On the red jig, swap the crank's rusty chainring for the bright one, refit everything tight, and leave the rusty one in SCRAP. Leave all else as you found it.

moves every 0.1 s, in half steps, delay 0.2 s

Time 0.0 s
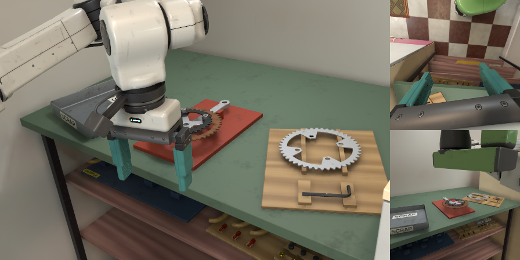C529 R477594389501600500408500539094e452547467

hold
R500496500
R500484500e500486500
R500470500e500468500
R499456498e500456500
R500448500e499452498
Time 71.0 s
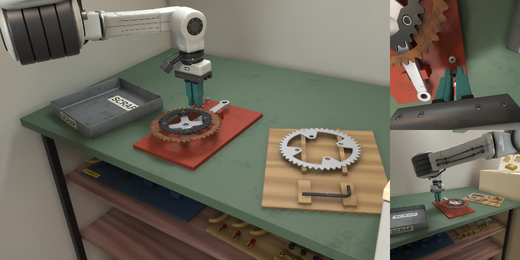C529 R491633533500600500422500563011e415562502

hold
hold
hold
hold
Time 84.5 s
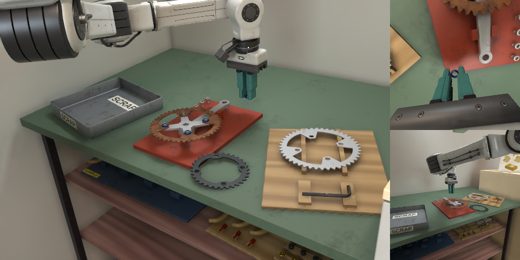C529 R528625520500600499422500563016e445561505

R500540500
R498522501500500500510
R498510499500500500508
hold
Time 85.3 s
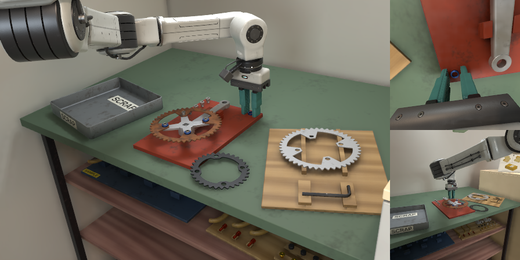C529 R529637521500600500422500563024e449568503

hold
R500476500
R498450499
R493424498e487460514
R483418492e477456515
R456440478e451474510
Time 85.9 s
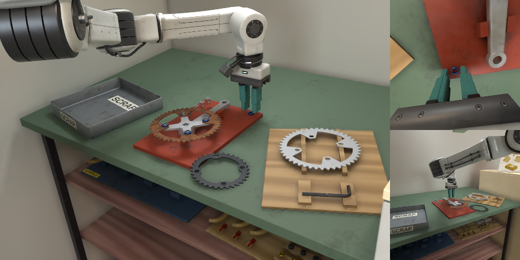C529 R529632521500600500422500563024e448566504

R425470464e420496503
R405490455e400510494
R398496451e396510487
R397500449e396510480
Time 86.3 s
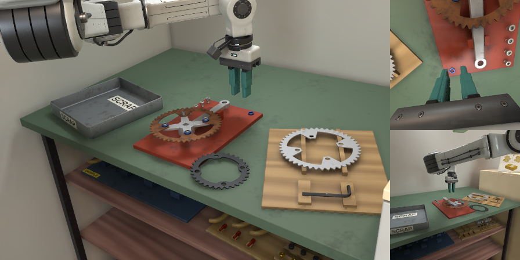C529 R520620517500600500422500563024e438560506

R396502449e397510474
R396502449e397508468
R396500449
R400500450
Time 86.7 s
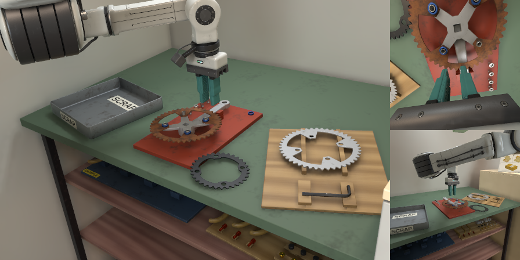C529 R498619507500600501422500563024e415562502

R407502454
R432510466
R458516479
R483512491
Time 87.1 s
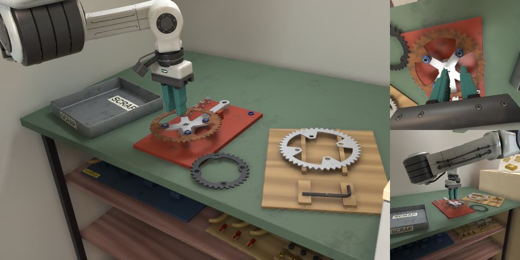C529 R477619497500600501422500563024e395564493

R493504498
hold
hold
hold
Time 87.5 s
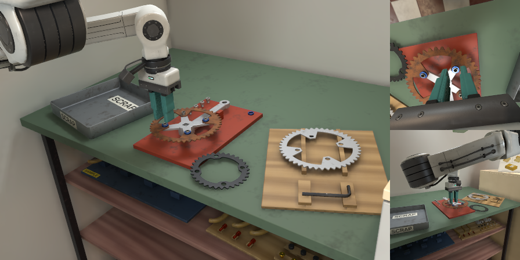C529 R472621494500600500422500563024e389565489

R500510500
R500522500e499504498
R500524500
R500520500
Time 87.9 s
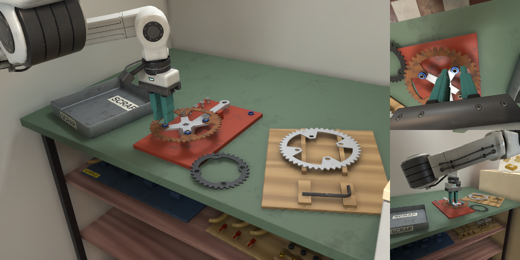C529 R472623494500600500422500563024e389565489

hold
hold
R499500498
R499500498500500500476
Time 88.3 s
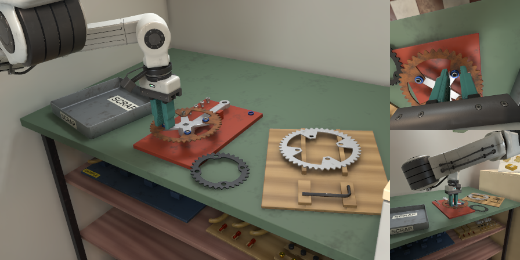C529 R472626494500600500422500563024e389567488

hold
hold
hold
hold
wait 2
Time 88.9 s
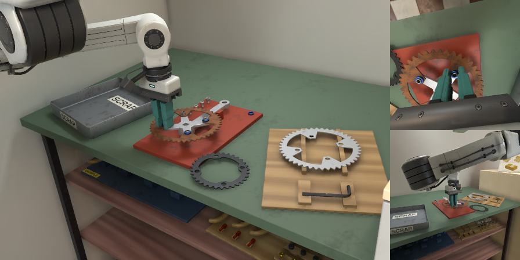C529 R472626494500600500422500563016e389567488

hold
R500490500
R502480501
R514472504
R529470512
R559480524
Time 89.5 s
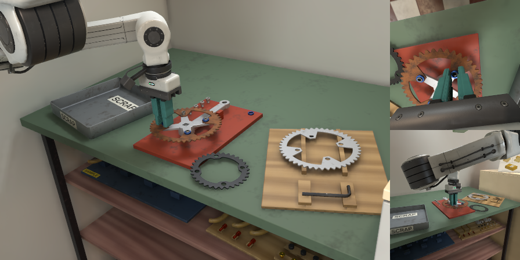C529 R472625494500600500422500563016e389566489

R586492537
R604500540e602496549
R604500542e602492543
R604500542e602492535
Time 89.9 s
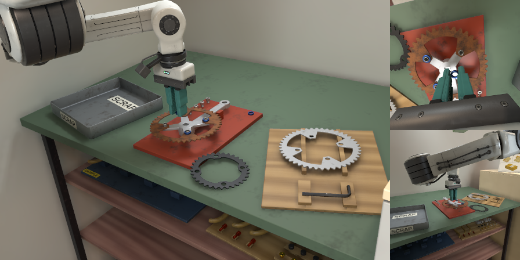C529 R481620498500600500422500563016e401565496

R605500544e602494526
R607500544e606492521
R602504541e602492514
R581524535e583502505
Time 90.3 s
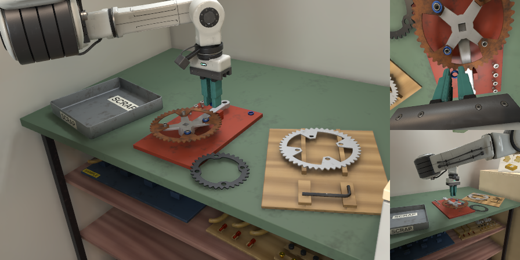C529 R506620508500600499422500563016e423563503

R557548525
R529566512
R510566505
R499550502
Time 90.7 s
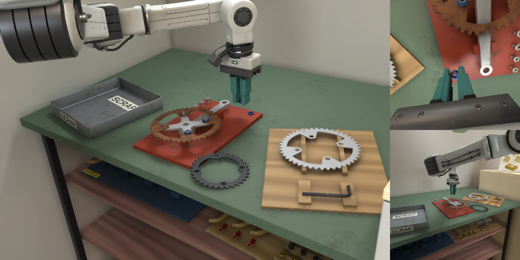C529 R523625515500600499422500563016e441564505

R498530501500500500510
R498512499500500500508
hold
hold
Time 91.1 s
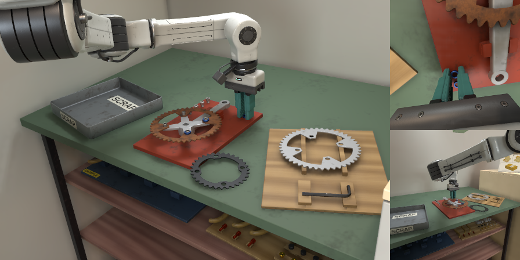C529 R524636515500600500422500563016e443569503

hold
hold
hold
hold
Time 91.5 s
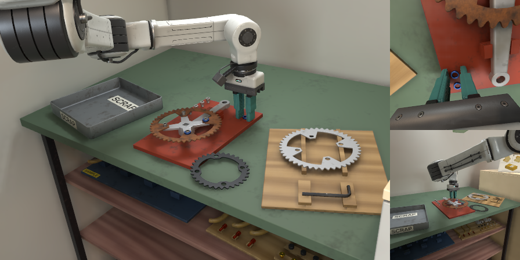C529 R524637515500600500422500563024e443570503

R500476500
R500450500e495472510
R495426497e489460514
R486420489e483460513
R463440467e456476507
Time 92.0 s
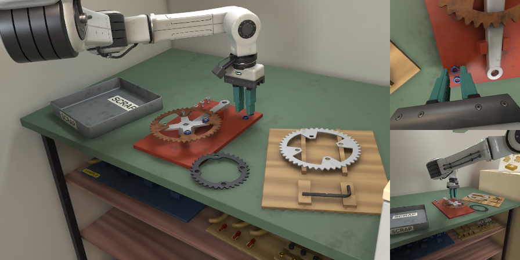C529 R524630515500600500422500563024e442567504

R438470445e435496498
R421490431e421508492
R418498426
R413500425
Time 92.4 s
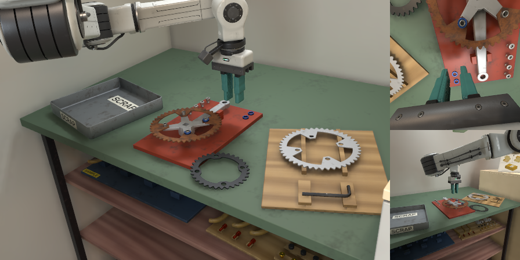C529 R517619509500600500422500563024e434562505

R413500425
R416502427e422510475
R421502431e428508473
R443508448e448508478
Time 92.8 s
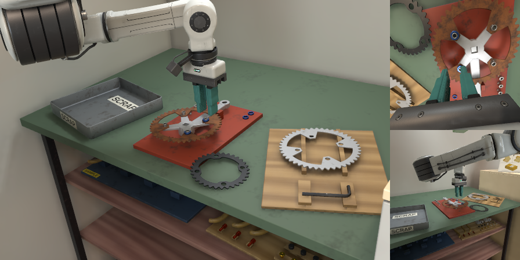C529 R497619492500600500422500563024e417565501

R466516468
R485514486
hold
hold
